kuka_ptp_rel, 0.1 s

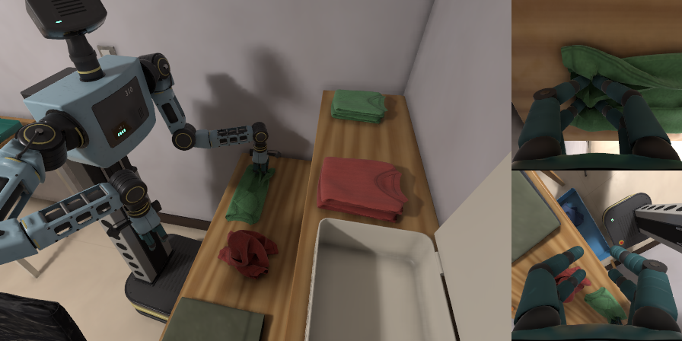R joints 62 80 -80 144 -104 84 91, 286 -234 226, -5 3 -100, -89 44 5, 33, tips 18 -24 131, 19 25 131, -19 24 131, -19 -24 131. L joints 12 -9 28 85 -13 -92 68, 427 336 18, 0 0 -100, 8 -100 0, 3, tips 18 2 131, 19 -17 131, -19 -24 131, -19 4 131. Torso joints 809. Base. Camera 758 -587 921, -27 69 -67, 95 32 -5

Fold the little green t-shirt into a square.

R: PTP_REL {A1 -0.01, A2 0.05, A3 -0.01, A4 0.03, A5 -0.01, A6 -0.03, A7 -0.01}
R: GRIP(32.6)
L: PTP_REL {A1 -0.03, A2 -0.18, A3 -0.13, A4 0.48, A5 -0.13, A6 -0.38, A7 0.05}
L: GRIP(0.0)
L: SET_thumb({thumb_x 0.0, thumb_y -9.0, thumb_z -6.9})
L: SET_index({index_x 0.0, index_y 13.9, index_z -10.0})
L: SET_middle({middle_x 0.0, middle_y 13.9, middle_z -9.0})
L: SET_ring({ring_x 0.0, ring_y -13.0, ring_z -11.3})
